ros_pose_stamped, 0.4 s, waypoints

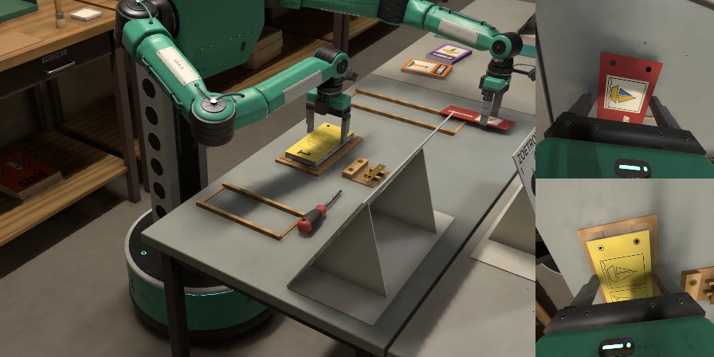R 499 34 39, -1 1 -100, 99 13 -1, 94. L 760 463 21, 3 -15 -99, 14 -98 15, 94. Base. Camera 1470 -1242 897, -58 62 -53, 73 68 0
right_pose: {position: {x: 0.4988, y: 0.0342, z: 0.0390}, orientation: {x: -0.658, y: -0.753, z: 0.000, w: 0.005}}
right_gripper: {position: 0.0941}
left_pose: {position: {x: 0.7596, y: 0.4627, z: 0.0209}, orientation: {x: 0.994, y: 0.073, z: 0.007, w: 0.076}}
left_gripper: {position: 0.0941}
base: {forward: 0.0000, left: 0.0000, turn_left: 0.000}

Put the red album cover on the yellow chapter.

right_pose: {position: {x: 0.4987, y: 0.0342, z: 0.0361}, orientation: {x: -0.658, y: -0.753, z: 0.000, w: 0.004}}
right_gripper: {position: 0.0892}
left_pose: {position: {x: 0.7598, y: 0.4627, z: 0.0208}, orientation: {x: 0.994, y: 0.073, z: 0.008, w: 0.076}}
left_gripper: {position: 0.0900}
base: {forward: -0.0001, left: 0.0000, turn_left: 0.000}
